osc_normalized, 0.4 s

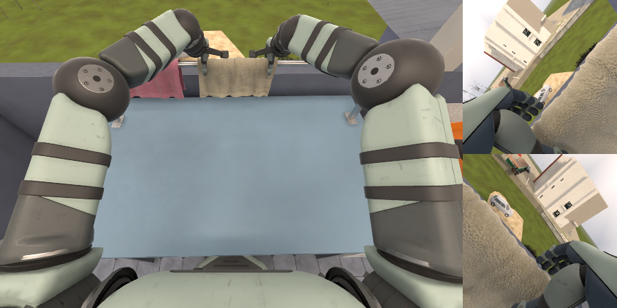R 744 -128 1084, 21 0 -98, 98 0 21, 62, tips 13 2 104, 18 76 105, 3 76 105, -11 77 102. L 745 88 1085, 22 0 -97, -97 0 -22, 64, tips 13 -1 105, 18 -77 106, 4 -77 105, -10 -77 102. Base. Head 0 57. Camera 126 0 1475, 54 0 -84, 0 -100 0

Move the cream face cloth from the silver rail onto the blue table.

[0.000, 0.000, 0.000, 0.000, 0.000, 0.000, -0.15, 0.001, 0.033, 0.000, 0.000, -0.036, 0.000, 0.000, -0.035, 0.000, 0.000, -0.037, 0.000, 0.000, 0.000, 0.000, 0.000, 0.000, 0.000, -0.26, 0.001, -0.028, 0.000, 0.000, 0.029, 0.000, 0.000, 0.035, 0.000, 0.000, 0.036, 0.000, 0.000, 0.000, 0.000, 0.000, 0.000]
